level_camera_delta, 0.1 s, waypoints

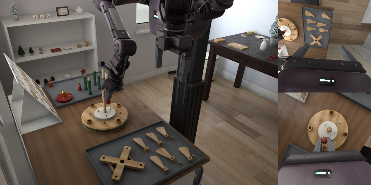R -138 595 983, -31 94 16, 43 -1 90, 17. L 105 313 688, 0 100 0, 56 0 -83, 110. Base. Camera 747, 1 50 87, 100 -2 0

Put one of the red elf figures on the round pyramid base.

R491536483499500500483 L500500499500500500500 B501500500
